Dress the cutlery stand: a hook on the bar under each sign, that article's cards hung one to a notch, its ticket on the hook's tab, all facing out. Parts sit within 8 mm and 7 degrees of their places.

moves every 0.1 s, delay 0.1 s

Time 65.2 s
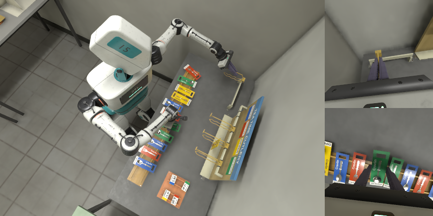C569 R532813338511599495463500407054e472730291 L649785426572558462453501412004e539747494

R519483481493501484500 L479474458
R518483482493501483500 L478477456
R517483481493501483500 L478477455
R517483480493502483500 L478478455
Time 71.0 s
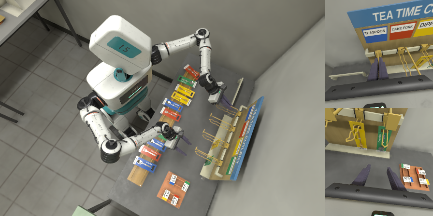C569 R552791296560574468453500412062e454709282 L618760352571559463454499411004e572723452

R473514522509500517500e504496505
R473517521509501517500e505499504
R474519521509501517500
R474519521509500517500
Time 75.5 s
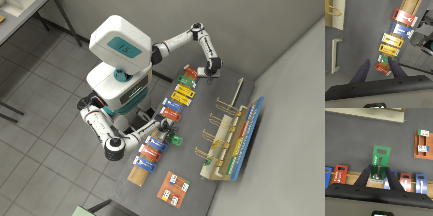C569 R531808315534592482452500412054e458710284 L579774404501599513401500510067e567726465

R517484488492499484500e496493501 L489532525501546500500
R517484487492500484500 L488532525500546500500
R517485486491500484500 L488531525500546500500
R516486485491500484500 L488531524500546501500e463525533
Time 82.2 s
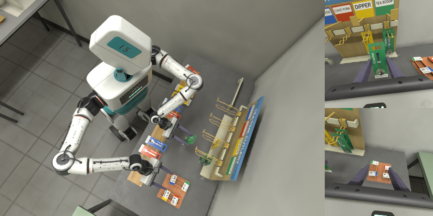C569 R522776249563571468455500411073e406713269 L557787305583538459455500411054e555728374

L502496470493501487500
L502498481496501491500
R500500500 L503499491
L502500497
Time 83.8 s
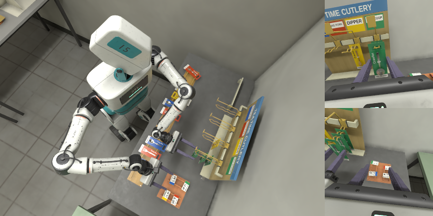C569 R522776249563571468455500411073e406712269 L566786286588516455454500411054e546734366

L505506498
hold
hold
hold
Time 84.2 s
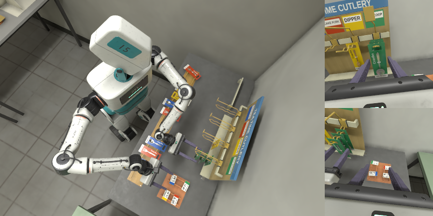C569 R522776249563571468455500411073e406712269 L569788285588516455455500411066e546736366

hold
L497500501501500501500
L494500502502500503500
L489500507503500507500
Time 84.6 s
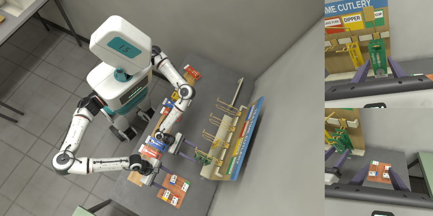C569 R522776249563571468455500411073e406712269 L569788285588517455454500411066e547736366

L485500513505500510500e508487507
L483501520507500513500e511485510
L483503526508500515494e515485515
L485504531508500516500e519488520
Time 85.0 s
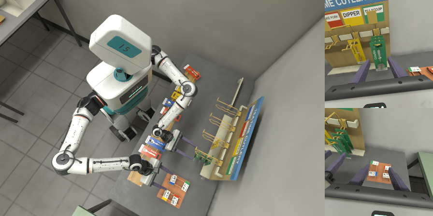C569 R522775249563571468455500411073e406712269 L563788290584532457454500411066e550731369

L487504533508500517500e520489523
L488506534508499517500e520493524
L488508534509499517500e519495525
L487511534509499517500e518498525
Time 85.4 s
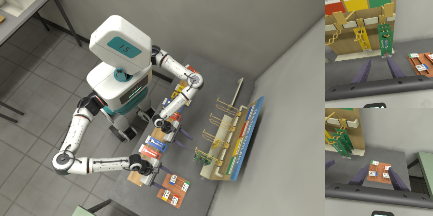C569 R522776249563571468455500411073e406712269 L557790304573557462454500411060e559726379

L487513534509500517500e517500526
L487514534508500517500
L487515534508499516500
L487516533509499516500
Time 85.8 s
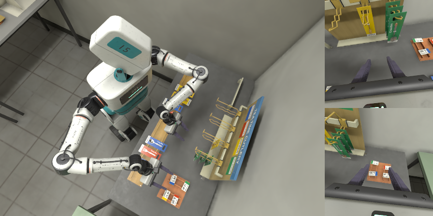C569 R522776249563571468455500411073e406713269 L551795320556578470454499411060e567726390

L487515533509500517500
L487514533509500517500
L486514534509500517500e510507527
L486514534508500516500e508505527
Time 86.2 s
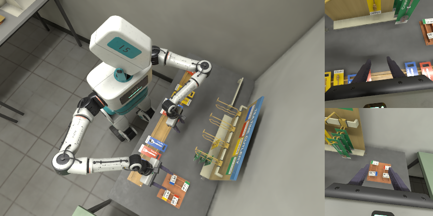C569 R522776249563571468455500411073e406713269 L545802334534592482454500411060e572730401

L486514534508500516500
L486513533509500517500
L486512533509500517500
L487512531508500515500
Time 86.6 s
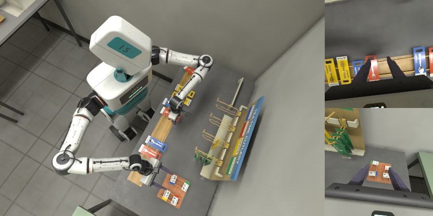C569 R522776249563571468455500411073e406713269 L539807349510599494454500411060e576733414

L488510527507500513500
L491507520505500510500
L495504513503500507500
L497502507502500504500
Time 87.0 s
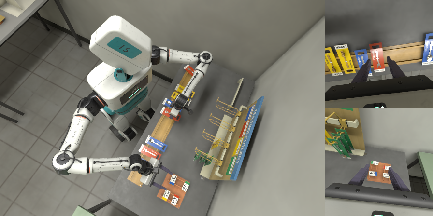C569 R522776249563571468455500411073e406713269 L535812361491599504454500411060e577738423

hold
hold
hold
R499500500 B500500501
R499500499 L500500499 B500500502
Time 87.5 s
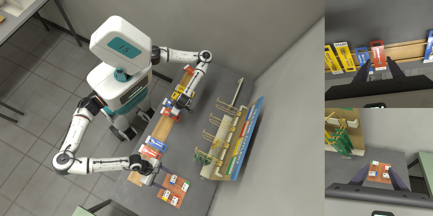C569 R522776249563571468455500411073e406713270 L534812363487599506454500411060e577739425

R498500498 B500500504
R497500498500501500500 L500500498 B500500506
R495500498 L499500497500501500500 B500500508
R494500497500501500500 L498500496 B500500510
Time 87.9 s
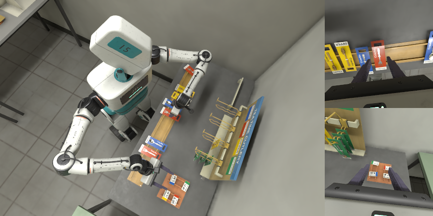C569 R523776250563571469456500410073e406713269 L534812363487599506455500411060e577739426

R492500496500502500500 L498500495500502500500 B500500512
R491500495500502500500 L498500494500502500500 B500500514
R489500494500502500500 L498500494500502500500 B500500515
R487500493500503500500 L498500492500503500500 B500500517
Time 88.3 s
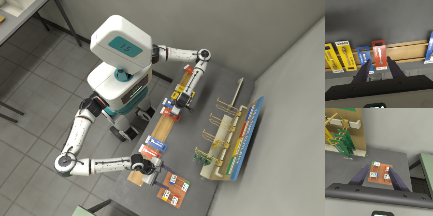C569 R525776251564571469457500410073e408714268 L534812364487599506456500410060e576739427

R485500491500503500500 L497500491500503500500 B500500518
R483500491500503500500 L497500490500503500500 B500500519
R482500491500504500500 L496500489500504500500 B500500520
R481500490500504500500e484502502 L496500488500504500500 B500500522
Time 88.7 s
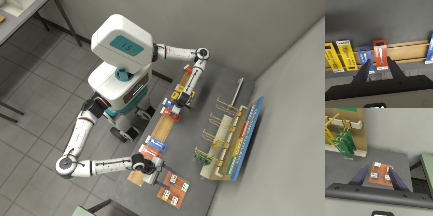C569 R526776251564571470458500409073e408716266 L535812365487599506456500410060e574739430

R480500489500504500500 L496500488500504500500 B500500522
R479500488500504500500 L496500488500504500500 B500500523
R478501488500505501500 L496500487500504500500 B500500523
R478500488500505501500 L496500486500505499500 B500500524
